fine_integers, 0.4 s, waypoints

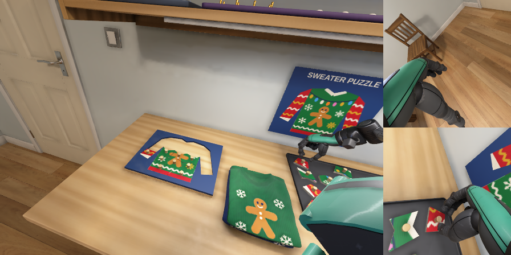R 258 -775 53, 1 -1 -100, 100 -1 1, 22, tips 15 28 124, 24 65 125, 6 65 125, -10 40 66, -21 39 60. L 300 520 166, 1 -1 -100, -91 -41 0, 96, tips 15 12 123, 21 -106 124, 4 -106 125, -13 -107 122, -28 -104 102. Base. Head -34 27. Camera 141 -51 495, 66 -50 -56, -55 -83 8
25765,-77479,5325,22226,22057,1,2218,1492,2800,12432,2361,6521,12518,617,6516,12507,-970,4030,6634,-2089,3942,5961,29981,52021,16644,26375,-16980,177,9600,1512,1200,12309,2108,-10568,12423,400,-10622,12529,-1250,-10688,12155,-2812,-10443,10218,0,0,0,-5951,4694

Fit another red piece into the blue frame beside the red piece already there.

25728,-77453,3154,22281,22112,10,1788,1491,3100,12432,2361,6421,12518,617,6416,12507,-970,4030,6534,-2064,3943,5962,29986,52024,16638,26376,-16979,178,9600,1511,1200,12309,2107,-10568,12423,400,-10622,12529,-1250,-10688,12155,-2812,-10443,10218,4,-13,-2,-5947,4695
